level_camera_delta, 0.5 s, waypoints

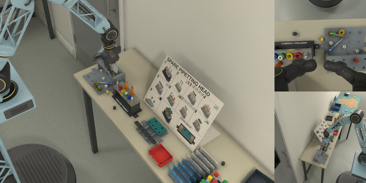R -140 1341 1424, -1 100 3, -51 -3 86, 13, tips 0 -20 158, 30 125 157, 0 17 160, -30 125 157. Base. Camera 1509, 0 72 69, 100 0 0

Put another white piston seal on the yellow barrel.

R463543540500450500501t500499500i500500500m500500500r500500500
